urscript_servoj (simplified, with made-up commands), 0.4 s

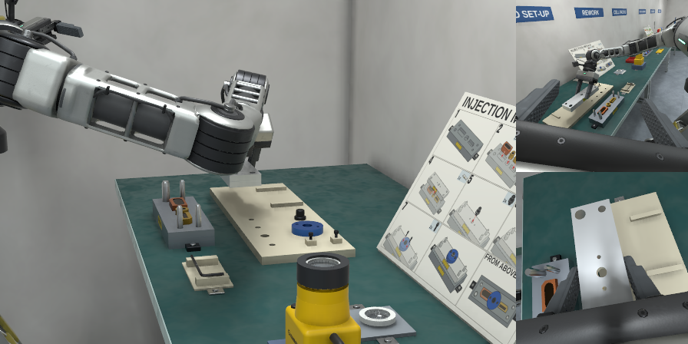R joints 67 35 -71 96 -96 59 -20, 497 -19 103, 18 61 -77, 96 -27 0, 58. L joints -13 38 60 128 -41 90 -58, 254 289 318, 33 -94 -7, -89 -29 -35, 110. Torso joints 377. Base. Camera -229 -1406 471, 48 85 -24, 87 -49 0
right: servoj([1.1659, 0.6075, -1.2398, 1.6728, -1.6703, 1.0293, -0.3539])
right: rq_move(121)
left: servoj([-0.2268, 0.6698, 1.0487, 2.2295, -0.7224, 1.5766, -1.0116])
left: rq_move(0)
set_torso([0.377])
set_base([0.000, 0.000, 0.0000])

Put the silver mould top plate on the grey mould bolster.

right: servoj([1.1190, 0.8301, -1.2727, 2.1056, -1.7862, 0.9901, -0.1001])
right: rq_move(145)
left: servoj([-0.2259, 0.6726, 1.0509, 2.2303, -0.7210, 1.5749, -1.0080])
set_torso([0.376])
set_base([0.000, 0.000, 0.0001])
